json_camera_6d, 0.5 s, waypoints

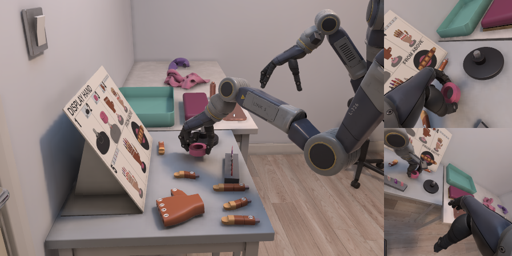R 297 -140 1122, 0 92 38, -94 -13 31, 96, tips 15 -12 123, 21 106 124, 4 106 125, -13 107 122, -28 104 102. L 18 62 1048, -1 92 39, 89 18 -41, 48, tips 15 -14 124, 24 -77 126, 6 -77 126, -10 -40 61, -21 -39 55. Base. Camera 494, 0 -92 -38
{"right": {"position": [0.297, -0.140, 1.122], "rotation": [-0.332, 0.359, -0.872, -0.943, -0.130, 0.306], "gripper": 0.096, "thumb": [0.015, -0.012, 0.123], "index": [0.021, 0.106, 0.124], "middle": [0.004, 0.106, 0.125], "ring": [-0.013, 0.107, 0.122], "little": [-0.028, 0.104, 0.102]}, "left": {"position": [0.018, 0.062, 1.048], "rotation": [0.450, -0.340, 0.826, 0.893, 0.182, -0.412], "gripper": 0.048, "thumb": [0.015, -0.014, 0.124], "index": [0.024, -0.077, 0.126], "middle": [0.006, -0.077, 0.126], "ring": [-0.010, -0.040, 0.061], "little": [-0.021, -0.039, 0.055]}, "base": [0.000, 0.000, 0.000]}

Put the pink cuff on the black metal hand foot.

{"right": {"position": [0.297, -0.140, 1.122], "rotation": [-0.332, 0.360, -0.872, -0.943, -0.130, 0.306], "gripper": 0.096, "thumb": [0.015, -0.012, 0.123], "index": [0.021, 0.106, 0.124], "middle": [0.004, 0.106, 0.125], "ring": [-0.013, 0.107, 0.122], "little": [-0.028, 0.104, 0.102]}, "left": {"position": [0.033, -0.016, 1.115], "rotation": [0.451, -0.338, 0.826, 0.892, 0.181, -0.413], "gripper": 0.033, "thumb": [0.015, -0.033, 0.121], "index": [0.023, -0.069, 0.125], "middle": [0.006, -0.068, 0.124], "ring": [-0.010, -0.041, 0.057], "little": [-0.021, -0.040, 0.051]}, "base": [0.000, 0.000, 0.000]}
